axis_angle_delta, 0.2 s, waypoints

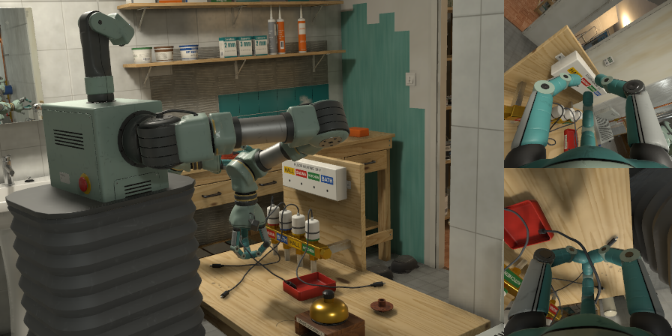R 326 -148 115, 0 0 -100, -51 86 0, 0, tips 0 -7 132, 6 3 133, -6 3 134. L 568 106 322, 83 -56 0, 0 0 100, 25, tips 0 21 147, 18 -11 146, -18 -10 147. Base. Camera -637 -1254 662, 65 73 -20, 74 -67 -6

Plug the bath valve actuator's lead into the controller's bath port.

right position: -0.1 0.9 -4.5; thumb: 0.0 0.6 -0.4; index: -0.9 -0.4 -0.7; middle: 0.9 -0.5 -0.7
left position: 0.0 0.0 0.0; gripper: 2.6; thumb: 0.0 0.0 0.0; index: -0.1 0.1 0.0; middle: 0.1 0.1 0.0
base: 0.0 0.0 0.0
